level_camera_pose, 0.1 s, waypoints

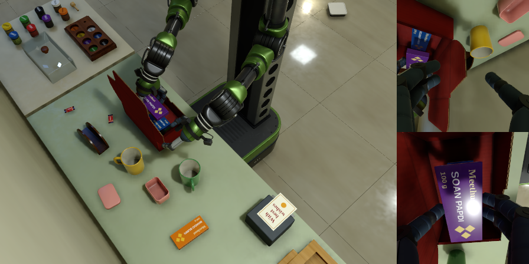R -205 1157 811, 0 100 0, 77 0 63, 50, tips 0 -34 145, 12 33 147, -12 33 147. L -119 1075 622, -67 71 21, -39 -10 -91, 65, tips 0 41 145, 12 -40 147, -12 -40 147. Base. Camera 1283, -2 86 51, 100 3 0
R449789453500600500577500563050t500500500i500500500m500500500 L470769405433571521461490409065t500500500i500500500m500500500 B500500500

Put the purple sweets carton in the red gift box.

R449798453500600500578500563036t500509498i500492499m500492499 L470769405434572521460490409065
